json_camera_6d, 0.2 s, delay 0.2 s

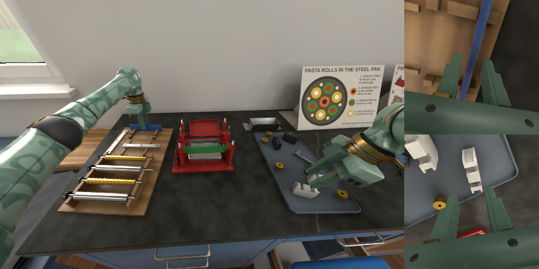R 313 121 380, -29 67 69, -31 61 -73, 33. L -271 -45 640, 0 77 63, 5 -63 77, 26. Base. Head 12 39. Camera 1339, 0 -77 -63
{"right": {"position": [0.313, 0.121, 0.380], "rotation": [0.904, 0.427, -0.029, -0.313, 0.611, -0.727], "gripper": 0.033}, "left": {"position": [-0.271, -0.045, 0.640], "rotation": [-0.999, -0.029, 0.036, 0.047, -0.632, 0.774], "gripper": 0.026}, "base": [0.000, 0.000, 0.000], "head": [0.202, 0.687]}

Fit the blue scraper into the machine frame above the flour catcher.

{"right": {"position": [0.314, 0.121, 0.379], "rotation": [0.904, 0.427, -0.029, -0.313, 0.611, -0.727], "gripper": 0.033}, "left": {"position": [-0.271, -0.040, 0.643], "rotation": [-0.999, -0.028, 0.036, 0.046, -0.633, 0.773], "gripper": 0.026}, "base": [0.000, 0.000, 0.000], "head": [0.202, 0.687]}
